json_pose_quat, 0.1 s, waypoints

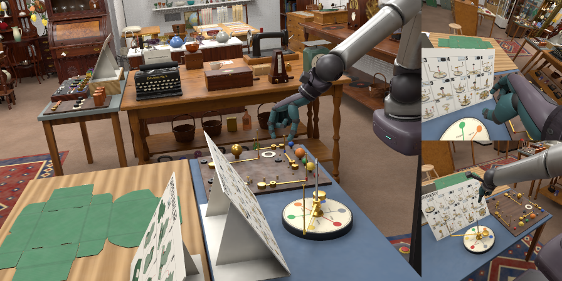R 543 225 261, 20 26 -94, 79 -61 0, 23, tips 15 20 124, 15 73 125, 6 44 74, -10 40 66, -21 39 59. Base. Camera 773 1422 736, -1 -93 -36, -99 5 -9
{"arm": {"position": [0.543, 0.225, 0.261], "rotation": [0.074, -0.884, -0.437, -0.151], "gripper": 0.023, "thumb": [0.015, 0.020, 0.124], "index": [0.015, 0.073, 0.125], "middle": [0.006, 0.044, 0.074], "ring": [-0.010, 0.040, 0.066], "little": [-0.021, 0.039, 0.059]}, "base": [0.000, 0.000, 0.000]}

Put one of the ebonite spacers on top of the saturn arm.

{"arm": {"position": [0.610, 0.171, 0.251], "rotation": [0.096, -0.816, -0.551, -0.143], "thumb": [0.016, 0.021, 0.124], "little": [-0.021, 0.039, 0.058]}}
